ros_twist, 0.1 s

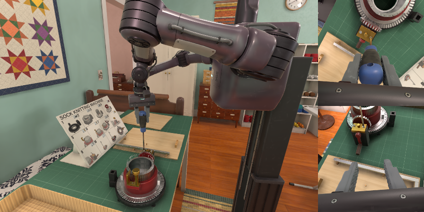R 492 -217 224, -13 75 -64, 99 17 0, 44. L 433 -7 267, -1 0 -100, 93 36 -1, 33. Base. Camera 284 657 560, 11 -94 -32, -99 -11 0

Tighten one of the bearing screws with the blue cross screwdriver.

right_twist: {linear: {x: 0.000, y: 0.000, z: 0.000}, angular: {x: 0.00, y: 0.00, z: 0.00}}
right_gripper: {position: 0.044}
left_twist: {linear: {x: 0.006, y: 0.001, z: -0.010}, angular: {x: -0.01, y: 0.03, z: -2.13}}
left_gripper: {position: 0.000}
cmd_vel: {linear: {x: 0.000, y: 0.000}, angular: {z: 0.00}}
